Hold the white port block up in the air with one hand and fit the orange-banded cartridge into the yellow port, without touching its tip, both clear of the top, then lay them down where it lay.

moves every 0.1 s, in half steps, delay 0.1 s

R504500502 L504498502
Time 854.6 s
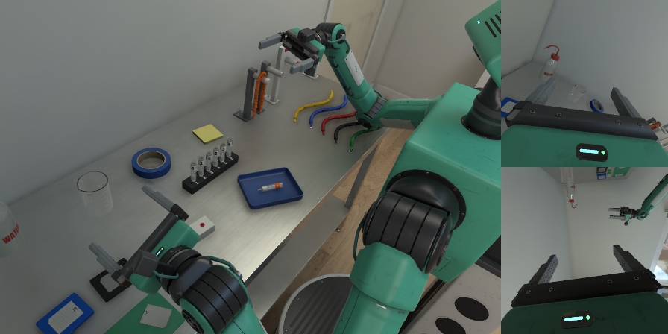C542 R525598466425507434566515426110e627664516 L455619345425507566557456569110e546689285

hold
hold
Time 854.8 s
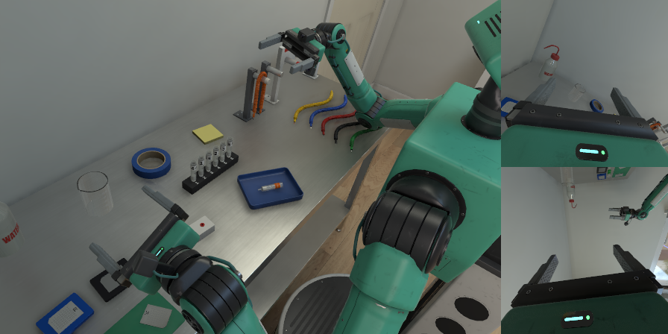C542 R525598466425507434566515426110e627664516 L455619345425507566557456569110e546689285

Re502498496 Le506496502
Re506496494 Le512492505
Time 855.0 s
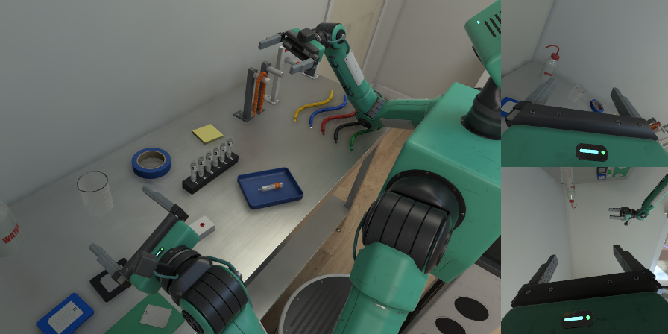C542 R525598466425507434566515426110e627664516 L455619345425507566557456569110e546689285

Re508494494 Le516490507
Re510492493 Le518490509
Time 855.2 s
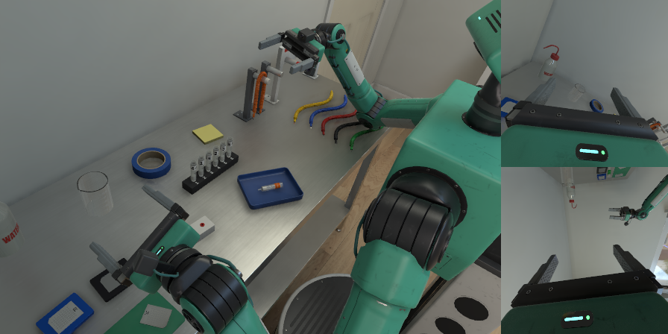C542 R525598466425507434566514426110e628664516 L455619345425507566557456569110e547689285

R502498498e510490493 L502500498e522486509
Re514490491 Le526484509
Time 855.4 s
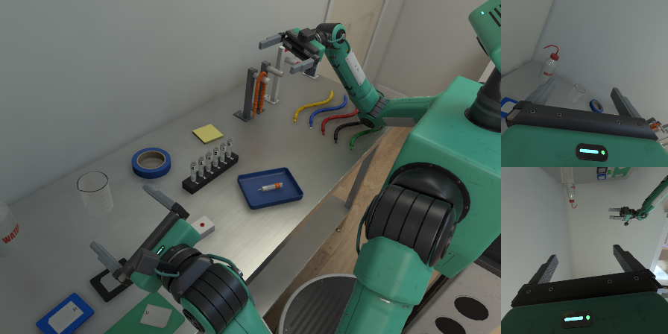C542 R525598466425507434566514426110e629663515 L455619345425507566557456569110e549688286

Re517488489 Le525482511
R504500500e517488487 L502498500e527478513
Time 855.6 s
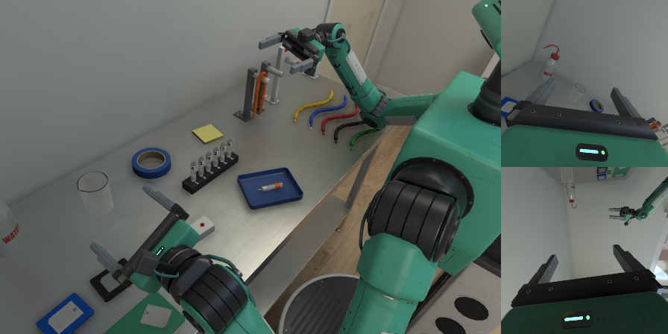C542 R525598466425507434566514426110e630662514 L455619345425507566557456569110e552686287

Re519486487 Le529476514
Re519484487 Le531474514
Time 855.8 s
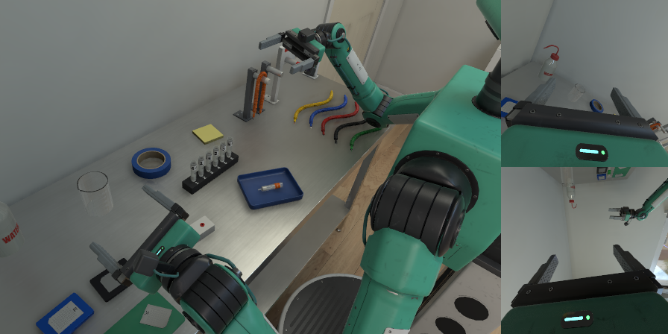C542 R525598466425507434566514426110e632660513 L455619345425507566557456569110e555684288

Re519482487 Le531472514
R502500498e519482485 Le531470514
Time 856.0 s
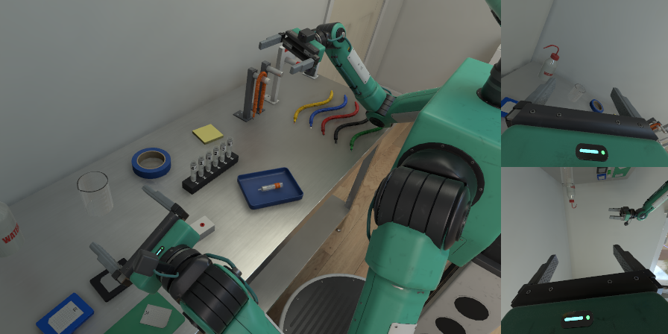C542 R525598466425507434566514426110e634658512 L455619345425507566557456569110e558681289

Re519482485 Le531470514
Re519480485 Le529468514
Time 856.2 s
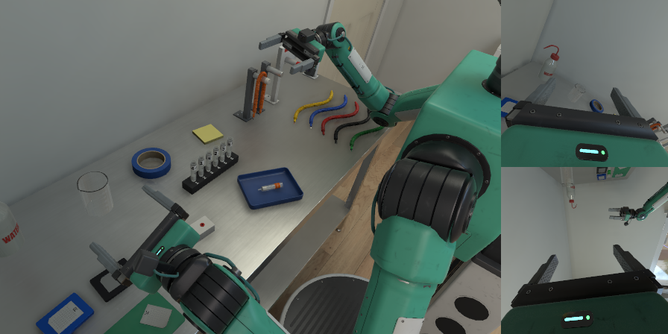C542 R525598466425507434566514426110e636656510 L455619345425507566557456569110e562678291

Re519480485 L502498498e529468514
Re519478485 Le527466511
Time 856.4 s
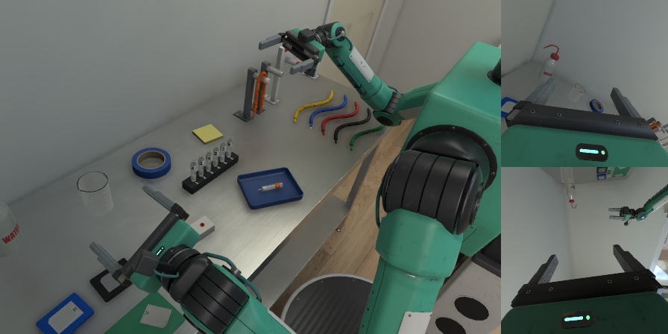C542 R525598466425507434566514426110e638654508 L455619345425507566557456569110e565675292

Re519478485 Le527466511
R504500500e519478485 Le525466511
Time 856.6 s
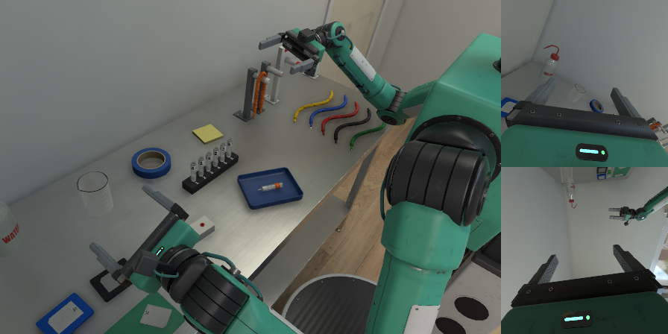C542 R525598466425506434566514426110e640652507 L455619345425507566557456569110e569671293

Re517478485 L502498500e523466511
Re517476485 Le521466511
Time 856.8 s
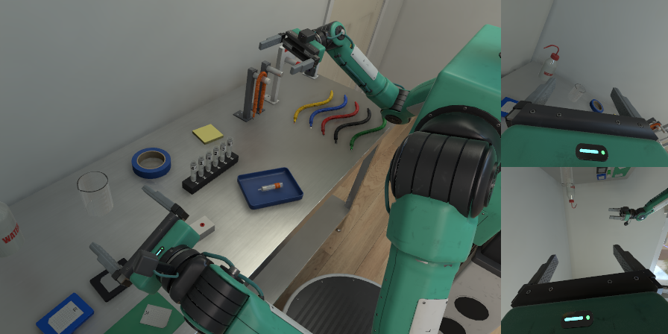C542 R525598466425506434566514426110e642650505 L455619345425507566557456569110e572667294

R502498498e515476485 Le521464511
Re515476483 Le521464511
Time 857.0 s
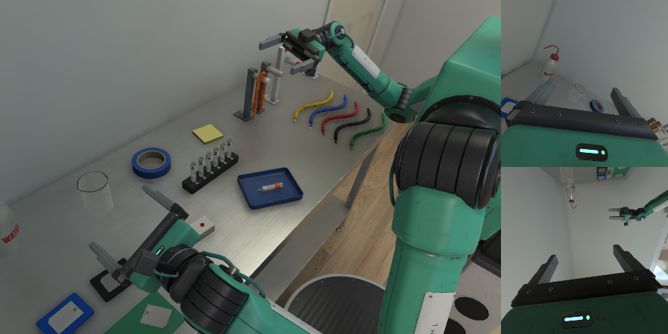C542 R525598466425507434566514426110e644647503 L455619345425507566557456569110e574664295

Re515474483 Le519464511
Re515474485 Le519464513
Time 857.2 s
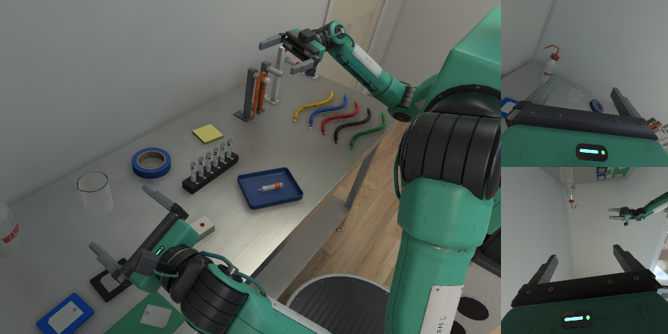C542 R525598466425506434566514426110e645645502 L455619345425507566557456569110e577660296

Re513476485 Le515466511
Re511480489 Le512472509
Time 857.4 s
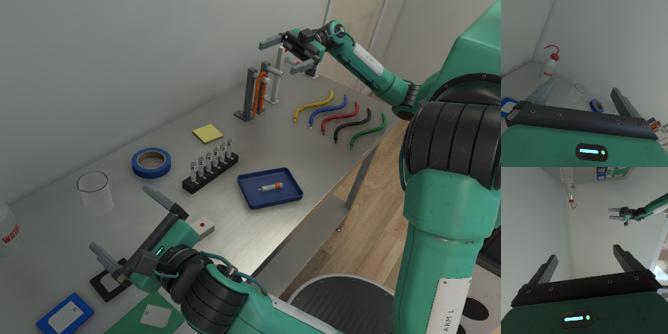C542 R525598466425506434566514426110e647642500 L455619345425507566557456569110e579656298

R504498500e508484490 L502498498e508478506
Re504488494 L502496498e506484506
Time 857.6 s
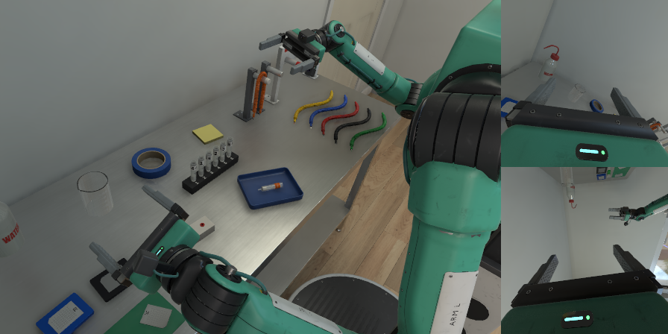C542 R525598466425506434566514426110e648640498 L455619345425507566557456569110e581653299

Le504488504
L502496500
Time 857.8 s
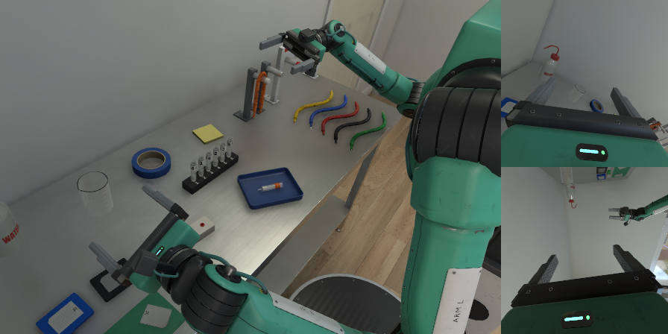C542 R525598466425506434566514426110e649638498 L455619345425507566557456569110e581651299

hold
hold
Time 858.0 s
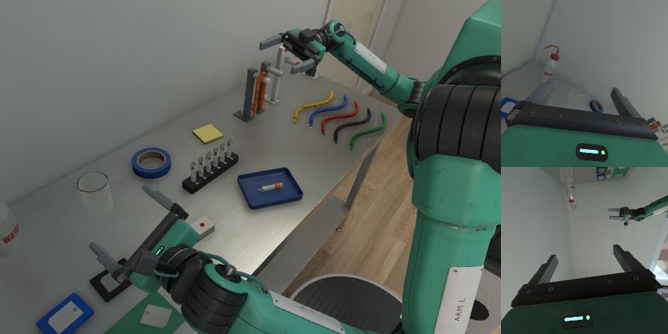C542 R525598466425506434566514426110e649638497 L455619345425507566557456569110e582650299

hold
R504502496502500498500 L504500502498504500500
R508508490502502496500 L506502508496510500500
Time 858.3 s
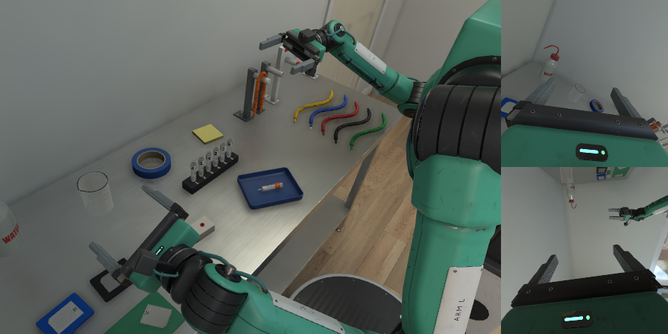C542 R525598466425506434566514426110e649638497 L455619345425507566557456569110e582650299

R513520483504506492500 L507506516492520500500
R517530477507508490500 L509508522488530501500
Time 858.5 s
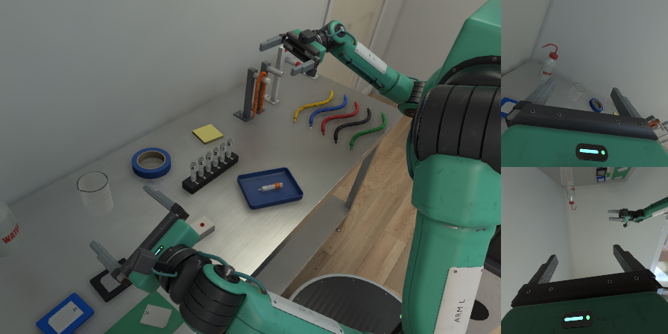C542 R526599465425508435566514426110e650637498 L455619346428509569559457568110e581650298

R519536473507510488500 L513510525486534501500
R519538475507510486460 L513510525488536501466
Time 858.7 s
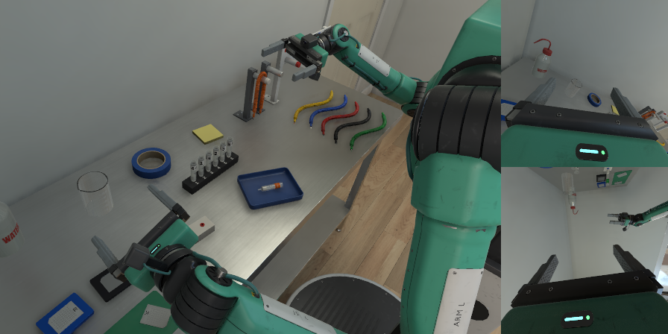C542 R527602463423512437564513424110e653637498 L456620348435511575566460563110e577648294

R519536475507510486460 L513512525488534501500
R517536475505510486460 L511512525486534503500
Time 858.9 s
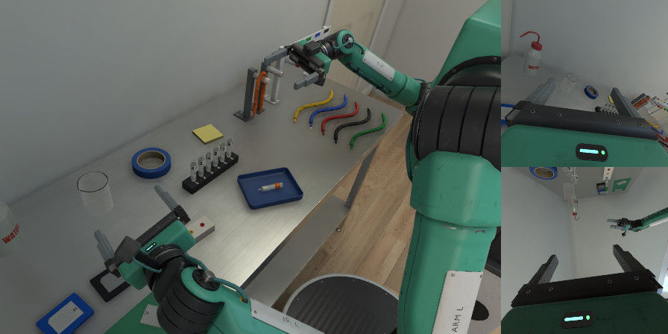C542 R529607460421518441561512422100e656637497 L457622351446515583574463556102e573646290

R519538475505510486473 L513512525486534503500
R519538475507508486500 L513512525488534503500
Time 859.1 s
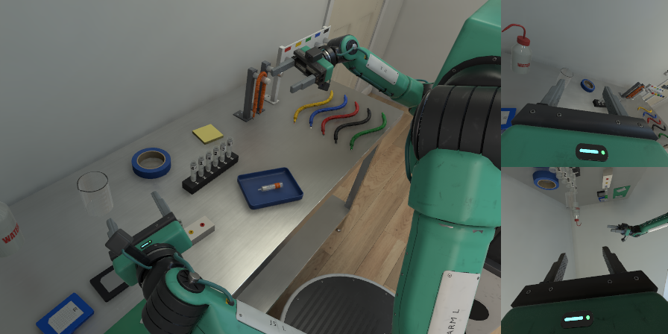C542 R531611457420523444559510420060e659638497 L458623354456518588581467548076e569644287

R519538475507508486500 L515512523488534503500
R519540475505510486500 L515512523488536505500
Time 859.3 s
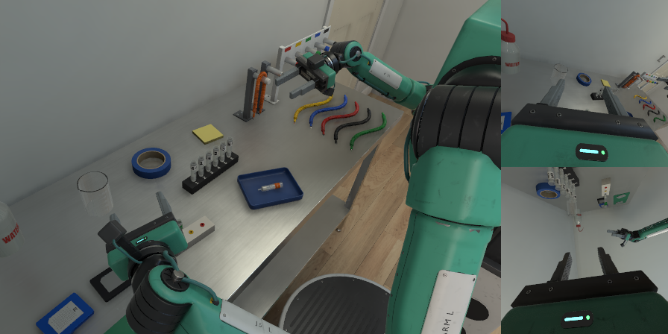C542 R532615455420528448557509418052e661639496 L459625356467522592587470539076e564642284

R517540475505510488500 L513512521490534507500
R519540475505510486500 L513514521490534507500
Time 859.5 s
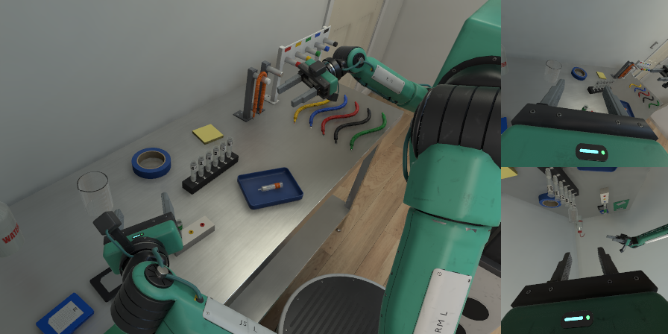C542 R534620452419533451554508416052e662640494 L461626359479526594592473528076e558639282

R519540475505510486500 L515514523490534507500
R517540475505510486500 L515514521490534507500
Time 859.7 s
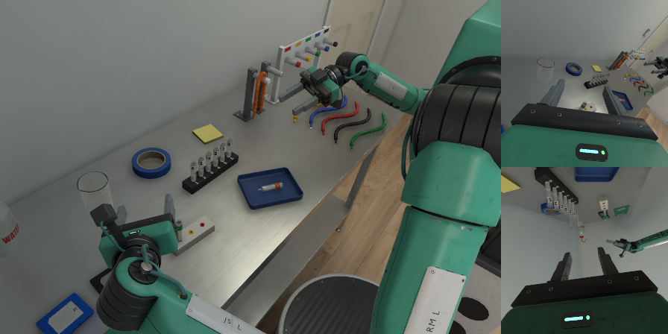C542 R536624450419538455551506414052e663642491 L462628361490528595596476517076e553638282

R517542475503510486500 L513516521490534507500
R517544479503510488500 L513516519490534507500
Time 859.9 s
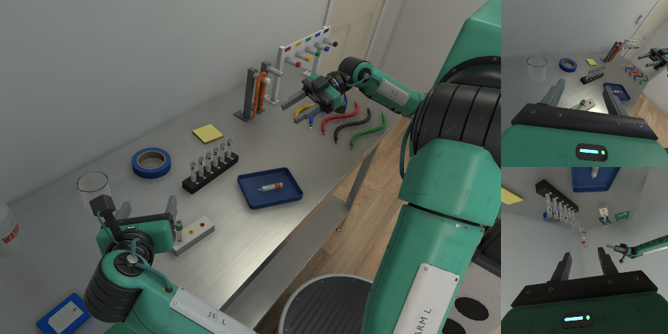C542 R537629447420543459548505412052e664644487 L463630363501532595598480505076e548636281

R517544479503508488500 L515516519492534510500e451484510
R517544477505508488500 L515516519492534510500e451484514
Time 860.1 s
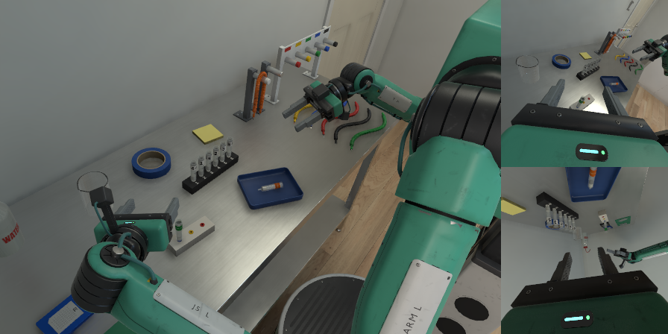C542 R538633445420547462545504411052e666646483 L465632365513535593598482494076e542633281

R515542479505508488500 L513518519493534510500
R515544479503508488500 L513520519493534512500
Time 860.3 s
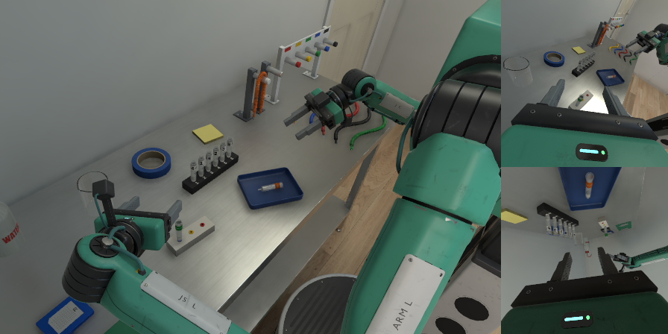C542 R540638442421551465542503409052e667647480 L466634367523538589597486481076e537632283

R513546479503508490500 L515522519493534512500
R511544481503508490500 L515522517493534510500
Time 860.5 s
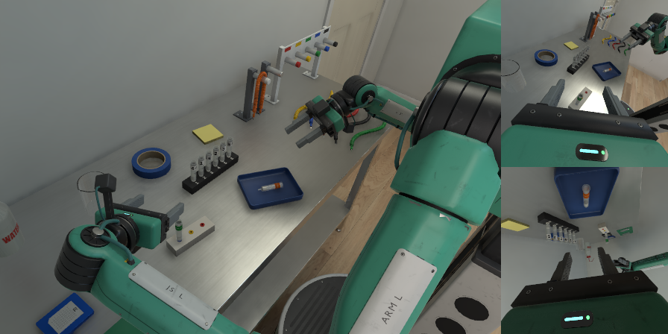C542 R541643440423555468540502408052e668649476 L467637369533541585595489469076e532630284

R511546483503508490500 L513526519495536510500
R509546484500506492500 L513530519495534512500
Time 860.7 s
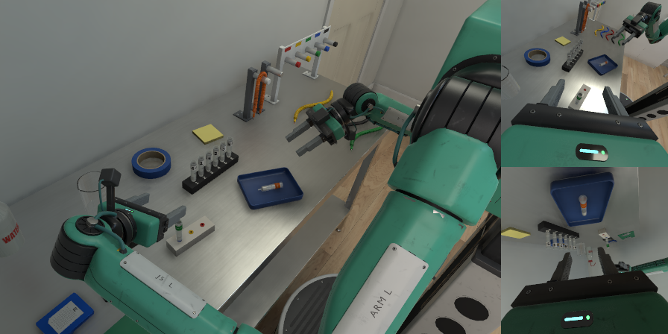C542 R542648438424558471537501407052e669650472 L469639371542545579590492458076e528629286

R507548484500506492500 L515534519495534512500
R505546488502506494500 L517540521495534512500e463488524
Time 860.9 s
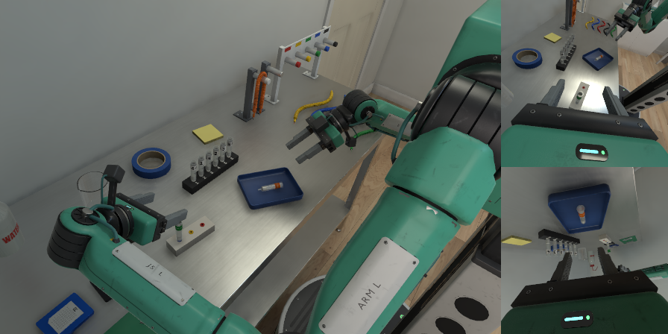C542 R542654436425560473535500406052e670651468 L470643373549547573584495446076e523628289

R503544490502504496500 L515548521497530512500e465486516
R500536492 L515552519499524510500e475494519
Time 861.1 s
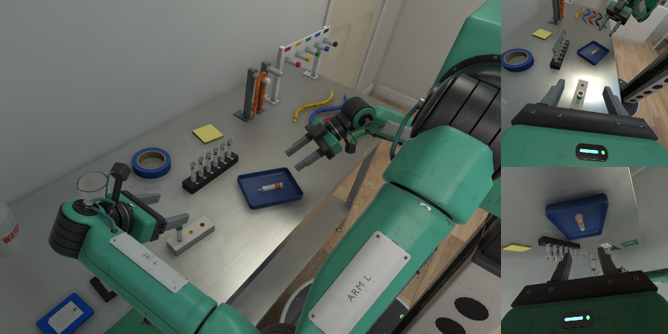C542 R543659435426562475532500405052e671652465 L471647375556550565577497436076e520627291

R500524496 L513542513500514506500
R500514500 L510528507500506502500
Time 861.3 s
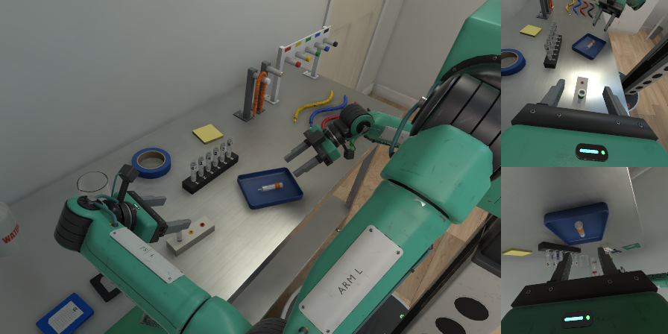C542 R542663434426563475532500405052e672653464 L473653377561553560570500429076e517626293

R502506500 L506514502
hold
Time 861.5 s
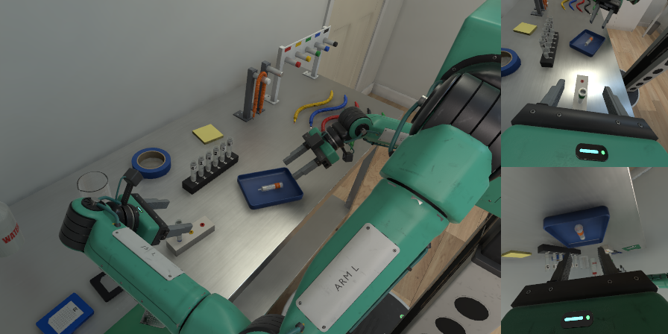C542 R542665434426563475532500405052e672652463 L473657378562553558568500427076e517627294

R502498500
hold
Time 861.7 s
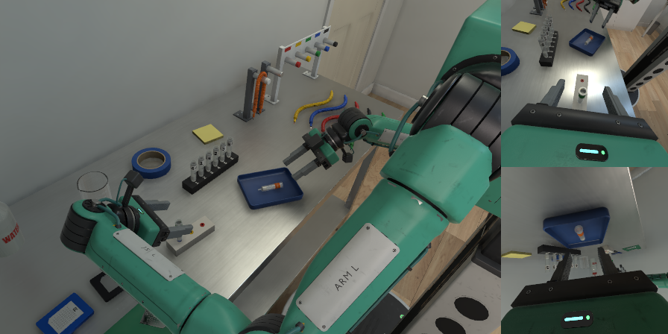C542 R542665433426563475532500405052e672652463 L474657378562553558568500427076e517627294

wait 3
L504496500
R504496500
L504496500
hold
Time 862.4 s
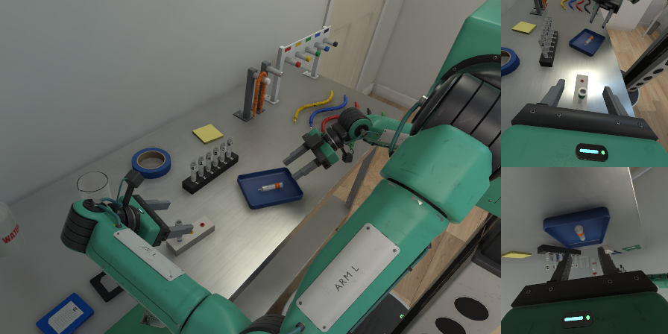C542 R542665433426563475532500405052e672652463 L474657378562553558568500427076e517627294

hold
hold
R496506500 L508510504
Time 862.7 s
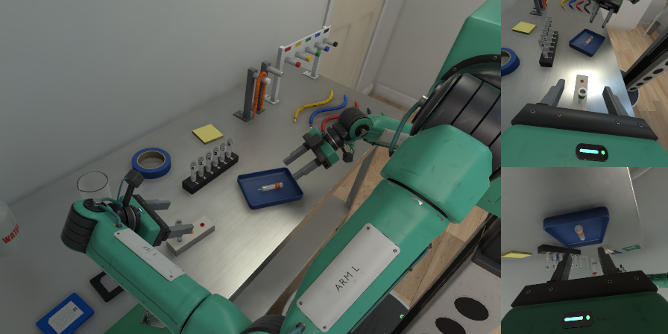C542 R542665433426563475532500405052e672652463 L474657378562553558568500427076e517627294

R490516497500500500484 L511526511500500500484
R482526497 L517546515
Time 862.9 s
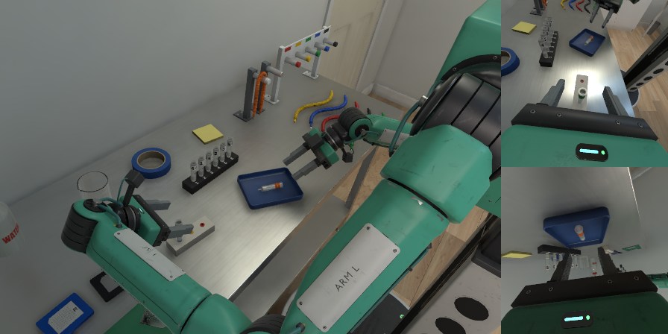C542 R542665433426563475532500405052e672653463 L474658378562553558569500427076e517627294

R476534497500498498500 L521558519500498502500
R476538495 L523566521
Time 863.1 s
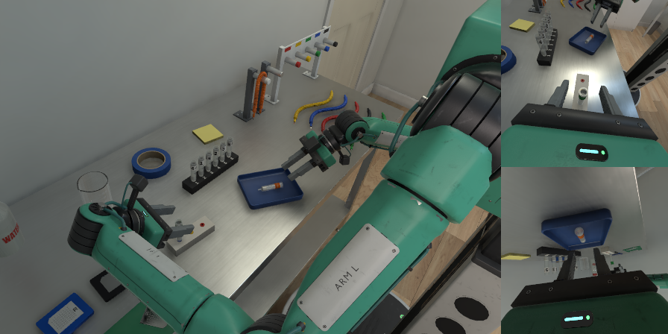C542 R540668433426563475532500405036e670653462 L476662380562553558568500427060e518629295

R478538495 L523564521498498500500
R482536495 L521558517
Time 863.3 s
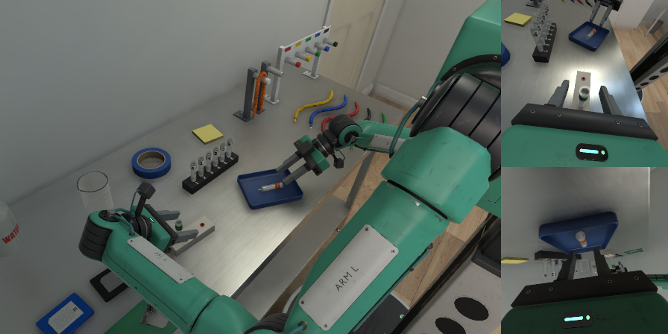C542 R537672433427564475533500405036e668654462 L478670382561553559569500428060e521631297

R486532495 L519550515e515522521
R492522498 L513534511
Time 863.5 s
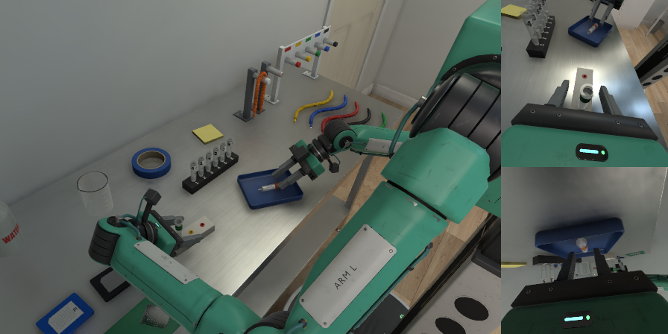C542 R534676432427564475533500406036e666654461 L480676384561553558569499428060e522633299

R496512498 L510518508
L504506504
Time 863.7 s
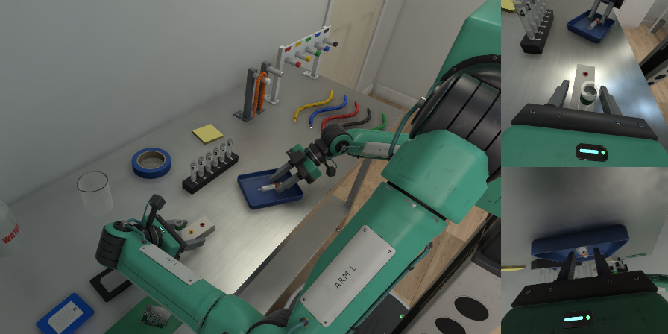C542 R533679432427564475533500405036e665654461 L481681385561553559569499428060e523635301

R502500500
L502498500
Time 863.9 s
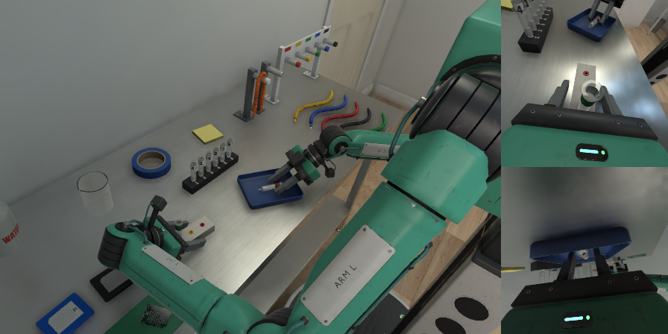C542 R533680431427564475533500405036e665655460 L482682386561554558569500428060e524636301

R504498500500500502464 L504498500500498500460
R502498500 L504498500500498500460
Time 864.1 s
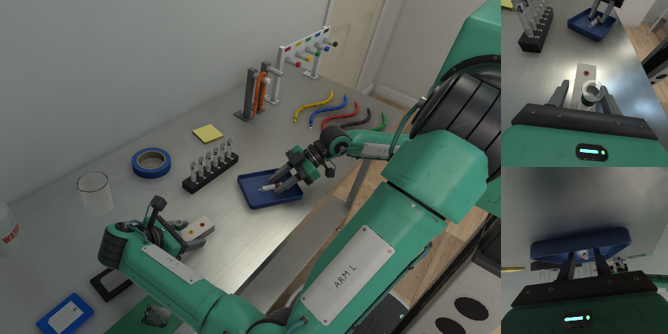C542 R533680432427564475533500405036e665655460 L482682386561554559570500428060e523636301

L502498500500500500460
L502498500500500500460
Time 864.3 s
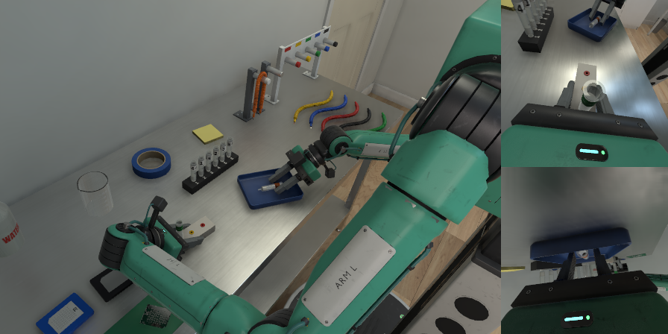C542 R533680432427563475533500405036e665655460 L482682386561554559570499429040e524636301

hold
hold
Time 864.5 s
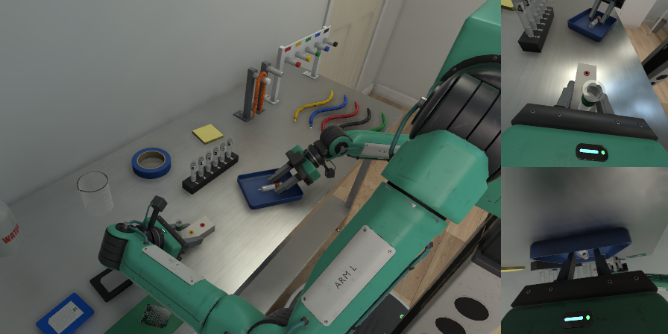C542 R533680432427563475533500405028e665655460 L482682386561554559570499429040e524636301

hold
hold
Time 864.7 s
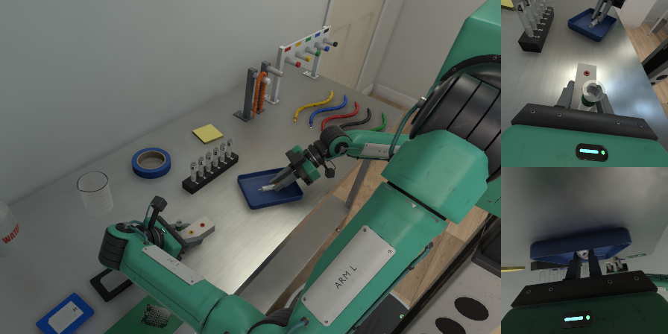C542 R533680432427563475533500405014e665655460 L482682386561554559570499429040e524636301

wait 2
R502480500502498500500 L502494500
R502458500504494500500 L502490500
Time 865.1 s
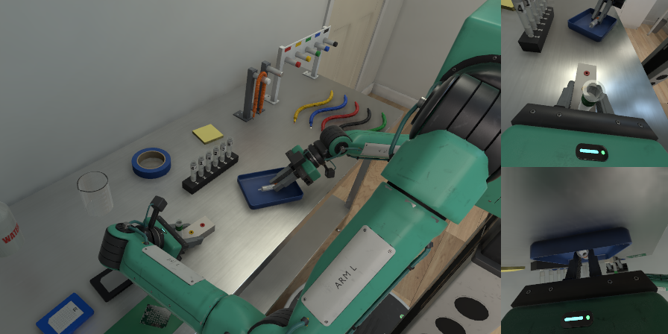C542 R533680432427563475533500406014e665655460 L482682386561554559570499429040e524636301

R500436498512488505500 L502482500
R496424494520480507500 L504476500
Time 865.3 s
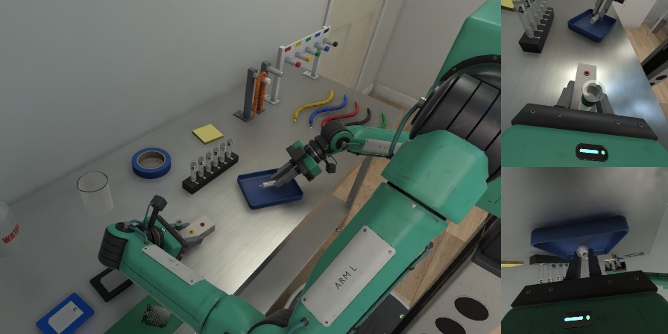C542 R533674432427564474535503407014e664654462 L482681386561553559570499429040e524636301

R496430492526474509500 L504472502502500502500
R494444494526472509500 L504468502
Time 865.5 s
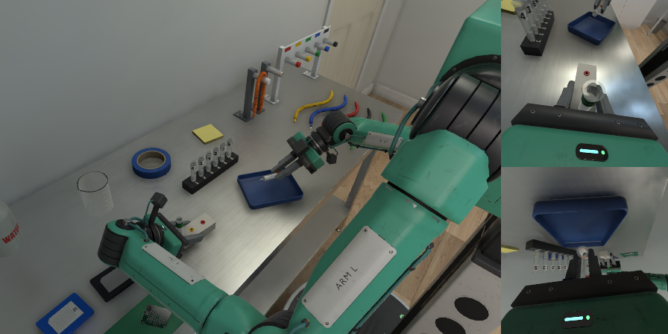C542 R532666431427564474543512410014e661654465 L482679386560554559570500429040e524635300

R496456494526472509500 L506466504500498500500
R496460494526474509500 L508468504
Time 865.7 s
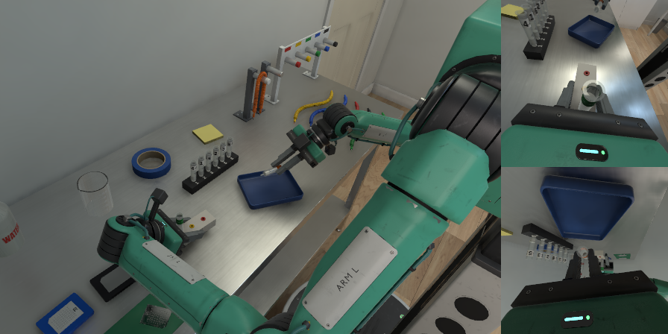C542 R531661430428564473551522417014e658652470 L482675386560554559570500429040e524635299

R496464494525474511500 L510470507500498502500
R494468492525472511500 L510470507500496502500
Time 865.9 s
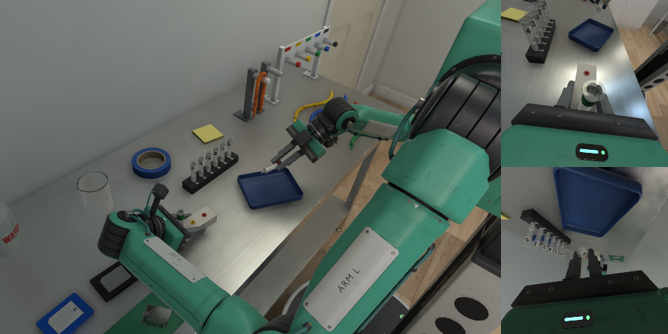C542 R531657429429564472558531425014e654650475 L483672387560554560571500429040e524634298

R496470494526472509500 L512470509500496502500
R496472494526474509500 L511470511500496502500
